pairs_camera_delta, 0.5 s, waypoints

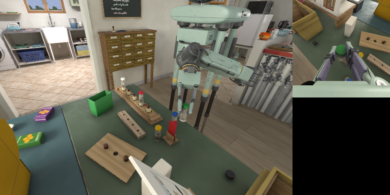R 145 41 511, -20 93 -30, -97 -14 21, 24. Camera 472, 1 -85 -53

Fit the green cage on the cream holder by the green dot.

position x=-131 y=-87 z=+117 rotation rx=+0.5 ry=-0.1 rz=+0.0 grip=-6
